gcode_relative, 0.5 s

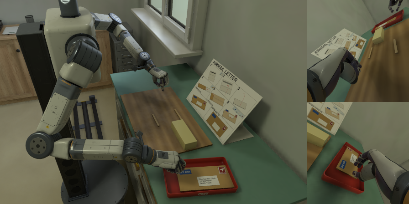R 343 -488 84, 36 -9 -93, 90 -24 37, 16, tips 15 31 125, 24 62 125, 7 62 125, -10 40 66, -21 39 60. L 495 61 100, 21 -37 -90, -45 79 -43, 0, tips 22 -44 80, 17 -47 124, 6 -44 75, -10 -41 66, -22 -39 59. Base. Camera 58 -1005 854, 27 76 -60, 95 -32 2

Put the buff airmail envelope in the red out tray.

T1 G91 G1 X-30.8 Y7.0 Z50.7 A-1.7 B-6.6 C0.0 S16.3
